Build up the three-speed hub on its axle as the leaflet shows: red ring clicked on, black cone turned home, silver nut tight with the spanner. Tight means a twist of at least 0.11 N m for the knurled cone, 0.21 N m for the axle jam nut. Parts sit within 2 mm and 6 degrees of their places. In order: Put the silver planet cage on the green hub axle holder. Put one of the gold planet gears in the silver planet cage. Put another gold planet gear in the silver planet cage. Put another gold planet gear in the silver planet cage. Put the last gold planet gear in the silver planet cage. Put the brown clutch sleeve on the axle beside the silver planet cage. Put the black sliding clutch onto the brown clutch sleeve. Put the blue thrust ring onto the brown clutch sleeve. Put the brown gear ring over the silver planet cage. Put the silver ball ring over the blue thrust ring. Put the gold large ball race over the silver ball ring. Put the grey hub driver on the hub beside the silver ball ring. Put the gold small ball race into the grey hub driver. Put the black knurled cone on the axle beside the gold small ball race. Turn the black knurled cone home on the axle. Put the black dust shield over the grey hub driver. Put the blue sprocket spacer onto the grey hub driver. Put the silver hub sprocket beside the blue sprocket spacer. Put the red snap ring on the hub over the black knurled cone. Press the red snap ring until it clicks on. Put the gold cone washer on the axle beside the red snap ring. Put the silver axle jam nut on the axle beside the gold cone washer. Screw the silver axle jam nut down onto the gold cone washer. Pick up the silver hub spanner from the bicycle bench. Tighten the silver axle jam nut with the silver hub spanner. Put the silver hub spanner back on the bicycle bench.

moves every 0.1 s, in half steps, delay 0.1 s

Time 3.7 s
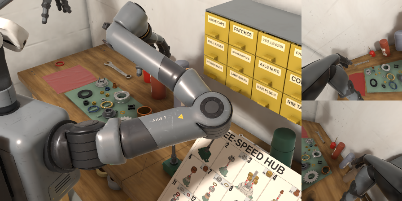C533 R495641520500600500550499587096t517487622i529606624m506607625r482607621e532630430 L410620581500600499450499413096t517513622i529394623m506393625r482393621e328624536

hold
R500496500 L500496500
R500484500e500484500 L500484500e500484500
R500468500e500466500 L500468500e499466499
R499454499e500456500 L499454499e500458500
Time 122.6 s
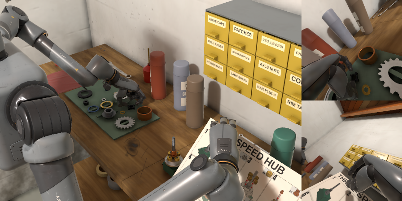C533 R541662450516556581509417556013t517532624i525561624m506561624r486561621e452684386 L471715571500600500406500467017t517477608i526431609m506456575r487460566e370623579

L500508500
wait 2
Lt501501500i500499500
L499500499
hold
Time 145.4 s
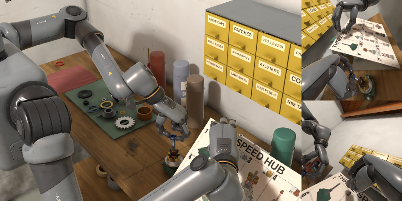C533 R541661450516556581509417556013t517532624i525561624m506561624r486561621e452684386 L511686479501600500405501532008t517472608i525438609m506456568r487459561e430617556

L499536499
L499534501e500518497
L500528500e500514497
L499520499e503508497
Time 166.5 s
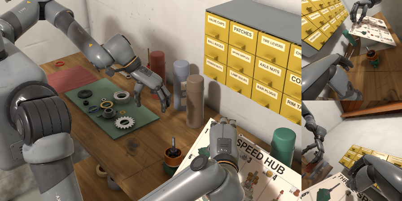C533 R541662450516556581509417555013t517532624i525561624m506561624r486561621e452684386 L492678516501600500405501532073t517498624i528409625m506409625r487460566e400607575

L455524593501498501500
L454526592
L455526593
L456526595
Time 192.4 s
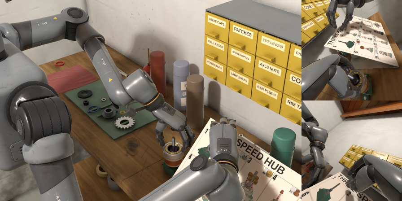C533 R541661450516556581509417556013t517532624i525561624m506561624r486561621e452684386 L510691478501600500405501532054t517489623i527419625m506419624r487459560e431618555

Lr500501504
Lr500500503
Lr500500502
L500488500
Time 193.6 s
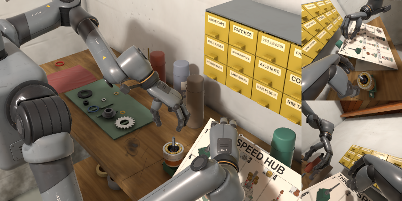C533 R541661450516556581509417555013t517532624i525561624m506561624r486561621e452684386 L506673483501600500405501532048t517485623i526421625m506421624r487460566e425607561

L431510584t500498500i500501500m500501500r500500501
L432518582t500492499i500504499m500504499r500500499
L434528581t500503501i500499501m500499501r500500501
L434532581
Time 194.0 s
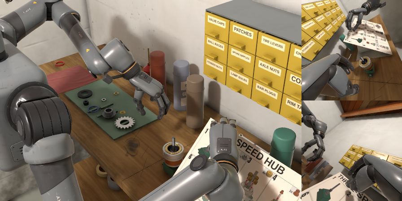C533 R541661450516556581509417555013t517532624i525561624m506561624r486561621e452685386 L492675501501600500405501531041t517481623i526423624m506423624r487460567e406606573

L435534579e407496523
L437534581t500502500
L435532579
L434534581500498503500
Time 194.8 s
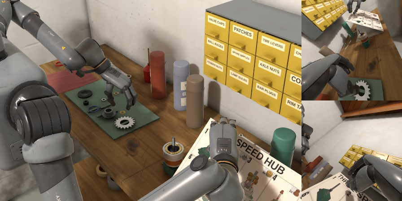C533 R541661450516556581509417555013t517532624i525561624m506561624r486561621e452684386 L464689537501600500405501531044t517484624i526423625m506423625r487460567e365605578

L444532568
L456534555
L472536537
L486536520
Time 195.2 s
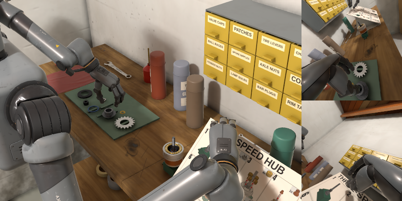C533 R540661450516556581509417555013t517532624i525561624m506561624r486561621e452684386 L452697552501600500405501531044t517484624i526423625m506423625r487460567e354602575

L494536509
L497526503e510510504
Le504504501
hold
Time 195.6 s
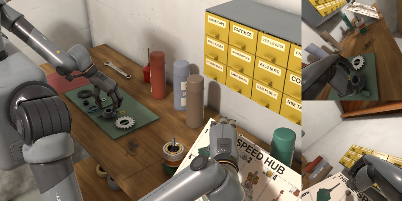C533 R541662450516556581509417556013t517532624i525561624m506561624r486561621e452684386 L450704555500600500405500531044t517484624i526423625m506423625r487460567e355605576

hold
hold
hold
L501512501
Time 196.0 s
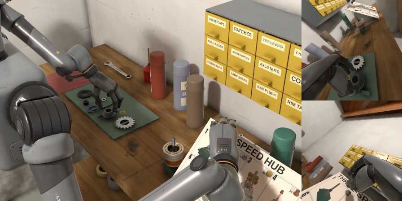C533 R541661450516556581509417556013t517532624i525561624m506561624r486561621e452684386 L450704555500600500405500531044t517484624i526423625m506423625r487460567e355605576

L503522500
L501522499
L500516500
L500508500
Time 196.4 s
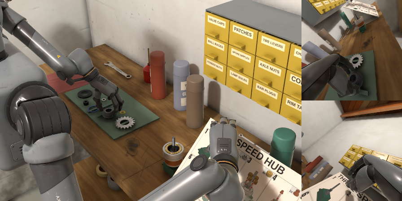C533 R541661450516556581509417556013t517532624i525561624m506561624r486561621e452684386 L451708555500600500405500531044t517484624i526423625m506423625r487460567e356607576

hold
hold
Lt500497500i500504500m500503500
Lt500495500i499507500m500506500
Lt500495500
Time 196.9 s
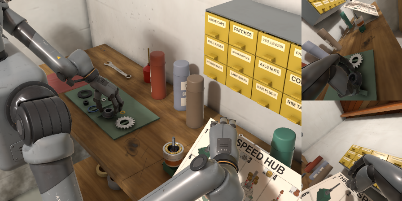C533 R541661450516556581509417556013t517532624i525561624m506561624r486561621e452684386 L451708555500600500405500531042t517483624i526425625m506424625r487460567e356608577

Lt500495500i499507500m500506500
Lt500496500i499507500m500506500
Lt500496500i499507500m500506500
Lt500501500i500503499m500506500
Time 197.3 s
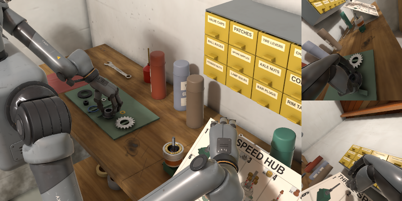C533 R541661450516556581509417556013t517532624i525561624m506561624r486561621e452684386 L451708555500600500405500531030t517478624i525432626m506432625r487460567e356608576

Lt500496499i500505498m500502499r500500499
Lt501488498i499507498m500504498r500500497
Lt501481496i499509498m500506497
Lt502481496i499510498m500507497r500500497
Lt502481495i499511497m500508497r500500497
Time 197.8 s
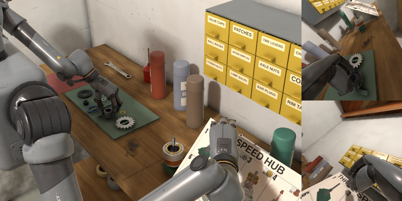C533 R541661450516556581509417556013t517532624i525561624m506561624r486561621e452684386 L450708555500600500405500531027t517477624i525433625m506433625r487460564e356608577

Li499512497r500500497
Lr500500497
Lr500500497
L500498500
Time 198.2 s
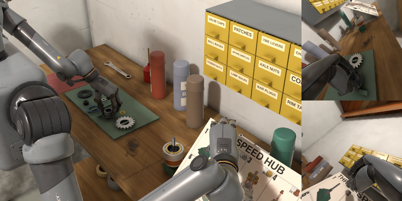C533 R541661450516556581509417556013t517532624i525561624m506561624r486561621e452684386 L450708555500600500405500531027t517477623i525434625m506433625r487460561e356608576

L500492500r500499497
L500482500
L500468500
L500458497r500499499
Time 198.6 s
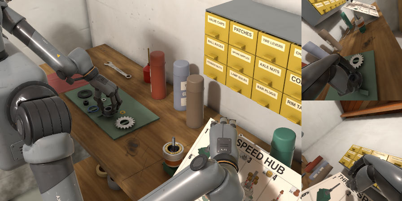C533 R541662450516556581509417556013t517532624i525561624m506561624r486561621e452684386 L450706555500600500405500531027t517477623i525434625m506433625r487459558e356607576

L504446493e490466490
L510440484e491468492
L525442469e504482499
L541452450e527494507
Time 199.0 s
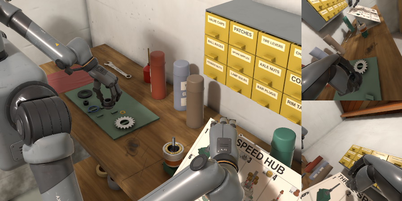C533 R541661450516556581509417555013t517532624i525561624m506561624r486561621e452684386 L452694553501600500405501530027t517477623i525434625m506433625r487458557e353601574

L555462433
L565466421
L568470418
L566470416
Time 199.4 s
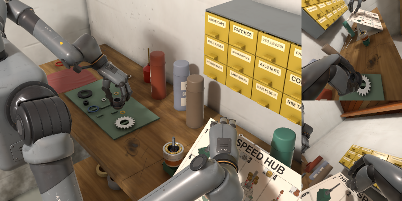C533 R541661450516556581509417556013t517532624i525561624m506561624r486561621e452684386 L464686538500600500405500531027t517477623i525434625m506433625r487458557e363601577

L566470416e591508508
L565470418e596504500
L566470416e596504494
L566470416500502497500e596502486
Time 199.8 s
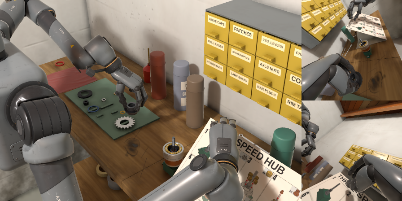C533 R541661450516556581509417556013t517532624i525561624m506561624r486561621e452684386 L479680519500600500405500531027t517477623i525434625m506433625r487458557e383603578

L566468416
L566468416
L566472416
L565478418e592492450
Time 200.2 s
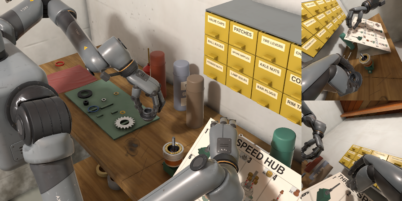C533 R541662450516556581509417556013t517532624i525561624m506561624r486561621e452684386 L493674500500600500405500531027t517477623i525434625m506433625r487458557e405604573

L562484423e582496449
L556490429e572506450
L547498442e556510457
L535504456e544508462
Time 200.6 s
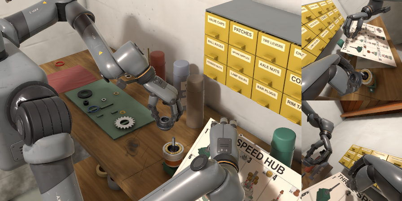C533 R541661450516556581509417556013t517532624i525561624m506561624r486561621e452684386 L506671483500600500405500531027t517477623i525434625m506433625r487458557e423603561

L523510474
L511516489
L501512499
L499504501500502500500
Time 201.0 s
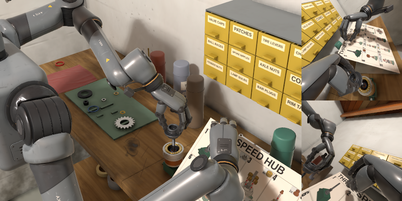C533 R541662450516556581509417555013t517532624i525561624m506561624r486561621e452684386 L510674478501600500405500531027t517477623i525434625m506433625r487458557e430606555

hold
L499498501500500500500
hold
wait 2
L499502499501500496500
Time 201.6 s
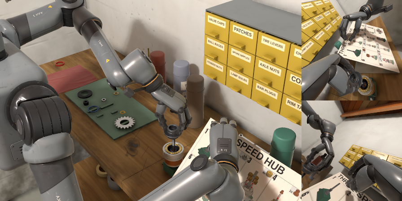C533 R541662450516556581509417556013t517532624i525561624m506561624r486561621e452684386 L510674478501600500405500532027t517477623i525434625m506433625r487458557e430606556

L497504497504500493500
L496506496503500494500
L499508499
hold
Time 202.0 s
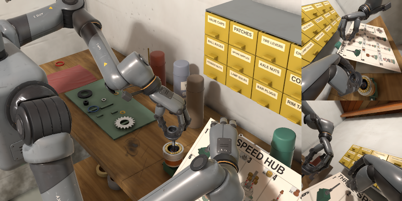C533 R541662450516556581509417556013t517532624i525561624m506561624r486561621e452684386 L510676478504600502405503532027t517477623i525434625m506433625r487458557e430607556

hold
hold
L499510499
L497522500
L499530501
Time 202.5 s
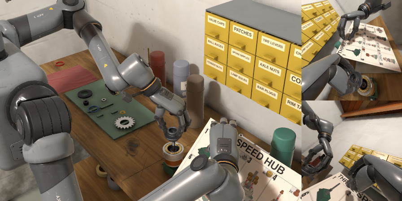C533 R541662450516556581509417556013t517532624i525561624m506561624r486561621e452684386 L510677478504600502405504532027t517477623i525434625m506433625r487458557e430609556

L500530500
L497532500
L497520500
L497508500
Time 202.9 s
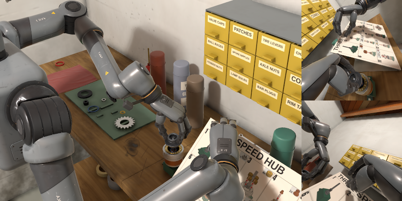C533 R541662450516556581509417556013t517532624i525561624m506561624r486561621e452684386 L510683478504600502405504532027t517477623i525434625m506433625r487458557e431613556

hold
hold
hold
hold
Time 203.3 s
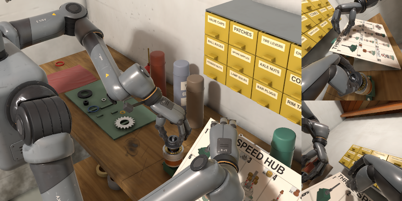C533 R541662450516556581509417556013t517532624i525561624m506561624r486561621e452684386 L510685478504600502405504532027t517477623i525434625m506433625r487458557e431614555

L497502500494500503500
Re500502500 L497506500489502506500e496498504
L496504499492516506500t503482496r500499499
L496502499497530503500
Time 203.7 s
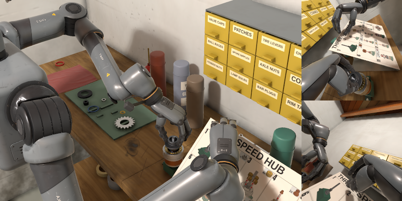C533 R541662450516556581509417556013t517532624i525561624m506561624r486561621e452684386 L510685478502600498405503532027t516477623i525434625m506433625r487458557e430614556

L496502499499536501500
L494502497500538500500
L496500496500538500500
L496502499500538500500
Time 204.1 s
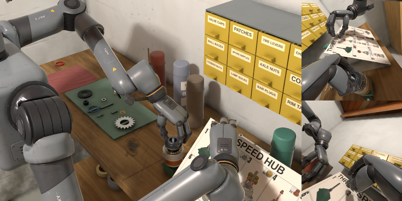C533 R541662450516556581509417556013t517532624i525561624m506561624r486561621e452684386 L510686478500600496416502555027t517476623i525434625m506433625r486457556e430609556

L496504499500538500500
L496504499501538501500
L496504499501538501500
L496506499499538501500
